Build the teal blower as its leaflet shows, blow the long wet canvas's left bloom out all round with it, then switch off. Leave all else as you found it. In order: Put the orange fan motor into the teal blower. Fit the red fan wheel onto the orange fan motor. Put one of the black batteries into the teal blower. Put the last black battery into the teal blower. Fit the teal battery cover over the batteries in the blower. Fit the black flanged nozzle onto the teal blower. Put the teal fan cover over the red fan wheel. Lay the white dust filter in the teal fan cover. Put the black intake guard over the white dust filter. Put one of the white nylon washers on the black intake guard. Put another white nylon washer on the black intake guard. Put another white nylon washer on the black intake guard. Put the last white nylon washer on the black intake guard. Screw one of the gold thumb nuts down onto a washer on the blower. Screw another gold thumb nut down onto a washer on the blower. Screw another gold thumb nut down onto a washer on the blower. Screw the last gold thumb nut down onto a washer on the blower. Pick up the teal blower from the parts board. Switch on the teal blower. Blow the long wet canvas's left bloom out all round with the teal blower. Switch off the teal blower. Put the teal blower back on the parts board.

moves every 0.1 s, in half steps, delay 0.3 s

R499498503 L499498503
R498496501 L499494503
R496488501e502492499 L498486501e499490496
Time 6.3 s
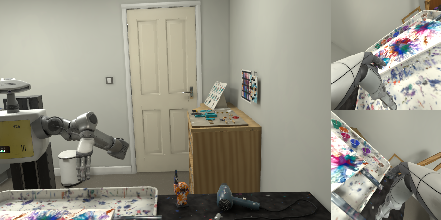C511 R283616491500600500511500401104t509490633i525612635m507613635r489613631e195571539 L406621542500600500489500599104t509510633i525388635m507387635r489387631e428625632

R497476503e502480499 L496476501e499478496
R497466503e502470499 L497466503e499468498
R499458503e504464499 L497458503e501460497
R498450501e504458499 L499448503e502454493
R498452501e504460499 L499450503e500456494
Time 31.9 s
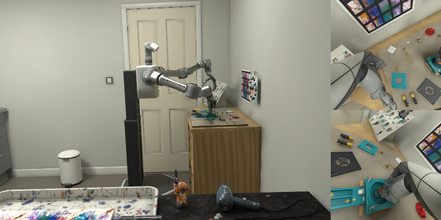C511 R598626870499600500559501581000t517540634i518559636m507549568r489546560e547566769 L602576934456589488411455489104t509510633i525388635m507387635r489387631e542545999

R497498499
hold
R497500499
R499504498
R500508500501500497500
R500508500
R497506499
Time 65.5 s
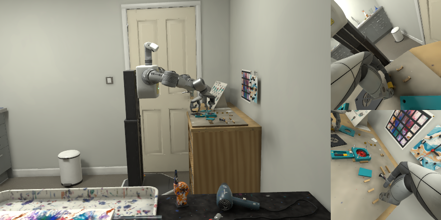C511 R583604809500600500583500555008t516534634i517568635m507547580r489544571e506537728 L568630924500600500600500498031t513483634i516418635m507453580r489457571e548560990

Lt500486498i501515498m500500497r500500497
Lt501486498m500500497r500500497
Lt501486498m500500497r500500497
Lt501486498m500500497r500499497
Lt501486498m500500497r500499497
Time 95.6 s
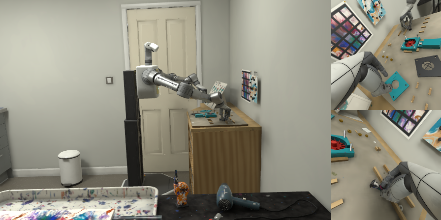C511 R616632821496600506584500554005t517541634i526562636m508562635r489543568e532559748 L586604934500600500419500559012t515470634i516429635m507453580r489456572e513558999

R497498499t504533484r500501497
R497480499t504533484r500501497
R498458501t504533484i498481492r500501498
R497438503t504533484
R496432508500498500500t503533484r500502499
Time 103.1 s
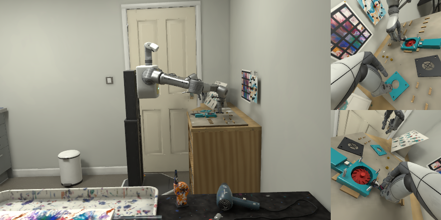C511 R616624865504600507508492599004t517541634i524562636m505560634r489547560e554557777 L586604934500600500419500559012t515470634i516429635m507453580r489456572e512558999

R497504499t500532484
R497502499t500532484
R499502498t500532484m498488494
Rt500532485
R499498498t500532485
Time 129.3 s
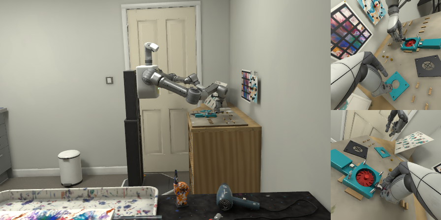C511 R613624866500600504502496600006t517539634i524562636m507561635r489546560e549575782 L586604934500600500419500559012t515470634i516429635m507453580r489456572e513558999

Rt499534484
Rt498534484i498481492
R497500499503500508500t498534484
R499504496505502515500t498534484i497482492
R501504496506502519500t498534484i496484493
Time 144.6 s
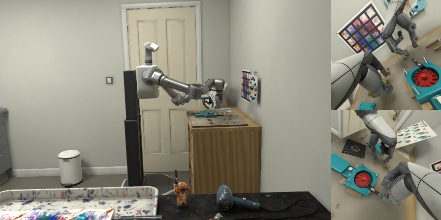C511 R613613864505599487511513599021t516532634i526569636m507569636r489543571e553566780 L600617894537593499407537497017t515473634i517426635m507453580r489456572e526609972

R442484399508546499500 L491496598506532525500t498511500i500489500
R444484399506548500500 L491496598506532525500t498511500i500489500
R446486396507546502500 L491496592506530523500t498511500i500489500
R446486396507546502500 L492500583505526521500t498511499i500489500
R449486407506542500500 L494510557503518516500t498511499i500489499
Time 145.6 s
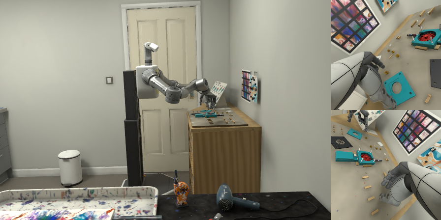C511 R586605815500600499578501563021t516532634i526569636m507569636r489543571e508565733 L595618932502600499409503541069t509507633i516390635m507453580r489456572e515576999

hold
hold
hold
hold
hold
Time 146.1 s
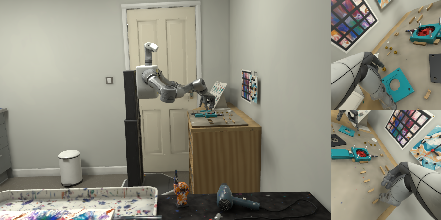C511 R583604809500600500583500555021t516532634i526569636m507569636r489543571e502563730 L595622933501600499409502541073t509510633i516388634m507453580r489456572e514578999

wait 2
L498516501
L497532499
L497534499499498498500
L498528501
L498522501
L497518499
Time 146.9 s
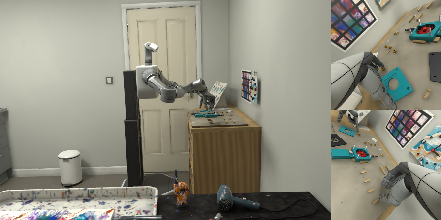C511 R583604809500600500583500555021t516532634i526569636m507569636r489543571e502563730 L595626933501600499409502541073t509510633i516388634m507453580r489456572e513580999

L497518499
L498516501
hold
hold
hold
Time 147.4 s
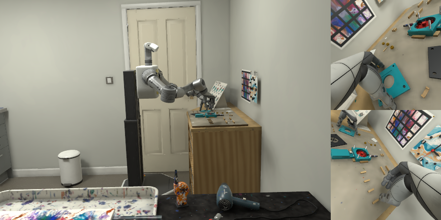C511 R583604809500600500583500555021t516532634i526569636m507569636r489543571e502563730 L595633933502600499409502541073t509510633i516388634m507453580r489456572e511584999

Lt500496501i500502501
Lt501493501i500505501
hold
Lt501492501i500505501
Lt501491501i500507500
hold
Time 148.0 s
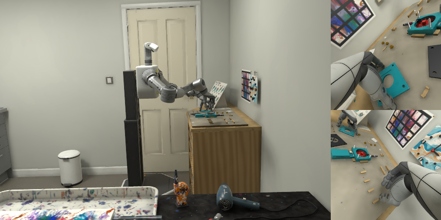C511 R583604809500600500583500555021t516532634i526569636m507569636r489543571e502563730 L595633933502600500409502541073t509510633i516390635m507453580r489456572e512585999

Lt501491501i500506500
L498504501t501492501i500507501
Lt501492501i500508501
L500504500
Lt500495501i500503501
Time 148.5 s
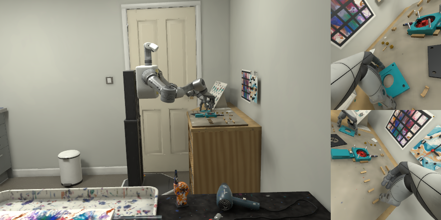C511 R583604809500600500583500555021t516532634i526569636m507569636r489543571e502563730 L595633933501600500409501541064t509505633i516397635m507453580r489456572e512584999

L498504501t501490502i501506501m500500499r500500499
Lt501485502i501510501m500500496r500500497
Lt501484502i501512501
Lt501484502m500500496r500500497
Lt501484502m500500497r500500497
Lt501484502m500500497r500500497
Lt501485502m500500497r500500497
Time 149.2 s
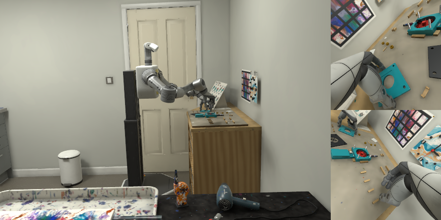C511 R583604809500600500583500555021t516532634i526569636m507569636r489543571e502563730 L595632933502600500409502541062t510505633i516401636m507453577r489456569e512584999

Lt501485502m500500497r500499497
L498500501t501485502m500500497r500499497
L498480501t501485502m500500497r500499497
L498456501t501485501m500500497r500499497
R496498501 L497436499t500486501m500499498
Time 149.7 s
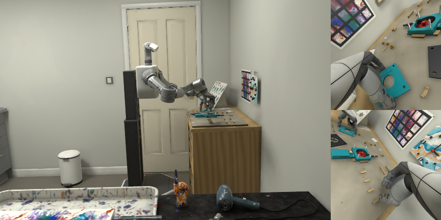C511 R583604809500600500583500555021t516532634i526569636m507569636r489543571e502563730 L595632933502600500409502541061t510504634i516401636m507453572r489456564e512584999

L497430491500502500500t500486501m500499498r500499499
L499438473500514500500t500487501m500499499r500499499
L500454449500528500500t500487501
L501474417500546500500t500487501
L502488389500562500500t500487501
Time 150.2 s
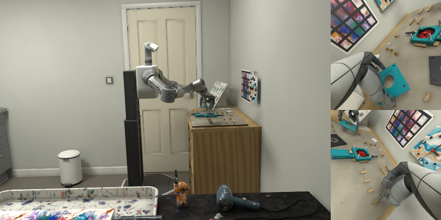C511 R583604809500600500583500555021t516532634i526569636m507569636r489543571e502563730 L595619931502600499409502542061t510503634i516400636m507452568r489454561e514579999

L504496374500568500500t500487501
L503498372498568501500t501487501
L501496373498568501500t501487501
L501496373498568501500t501487502
L502496381498564501500t501487502
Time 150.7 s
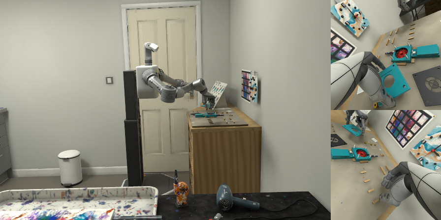C511 R583604809500600500583500555021t516532634i526569636m507569636r489543571e502563730 L596615904502600499442502581061t510503634i516400636m507452568r489454560e532574999

L501498396497556499500t501486502
L500510430497538499500t501486501
L497520467500518500500t501487501
L497516492500506500500
hold
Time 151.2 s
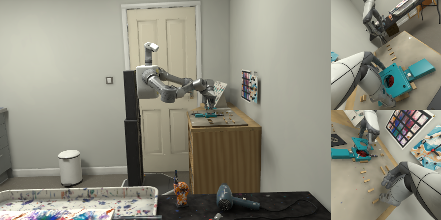C511 R583604809500600500583500555021t516532634i526569636m507569636r489543571e502563730 L597615873500600498496502600061t510503634i516400636m507452568r489454560e553570977

hold
hold
hold
hold
hold
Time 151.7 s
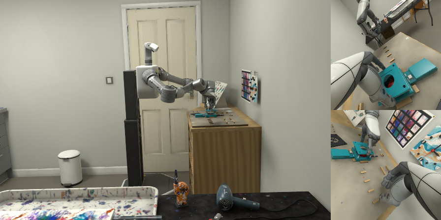C511 R583604809500600500583500555021t516532634i526569636m507569636r489543571e502563730 L597618871500600498501502600061t510503634i516400636m507452568r489454560e555571972

L498498505
hold
hold
hold
L499500498499500503500
L499502498
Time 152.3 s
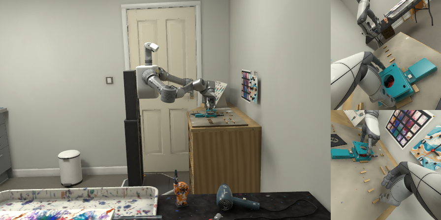C511 R583604809500600500583500555021t516532634i526569636m507569636r489543571e502563730 L597618871500600498500502600061t510503634i516400636m507452568r489454560e555571972

L500504500499500503500
L498506501
L498508501
L497508503
hold
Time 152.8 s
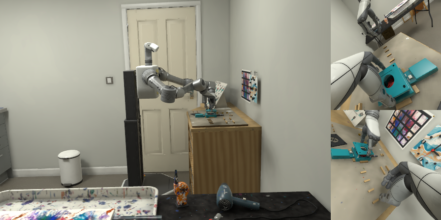C511 R583604809500600500583500555021t516532634i526569636m507569636r489543571e502563730 L598619870498600497500503600061t510503634i516400636m507452568r489454560e555571972

hold
hold
L498506501
L498512501
L498516501
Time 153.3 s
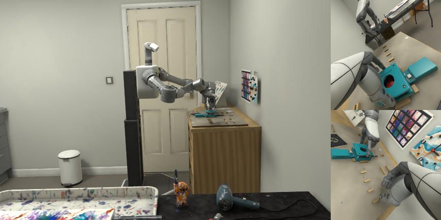C511 R583604809500600500583500555021t516532634i526569636m507569636r489543571e502563730 L597620870498600497500503600061t510503634i516400636m507452568r489454560e555572971

L498516501
L497516503
L497514503
hold
hold
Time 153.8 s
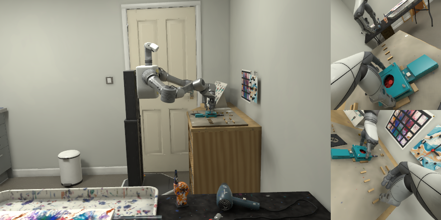C511 R583604809500600500583500555021t516532634i526569636m507569636r489543571e502563730 L598624870498600497500503600061t510503634i516400636m507452568r489454560e554574971

L499500503
hold
Lt501490501i499509500
Lt501497500i500503500
Lt500501500i501500500
Li501500500
Lt500501500i500499500
hold
Lt500503500i500497500
Lt500504500i500496500
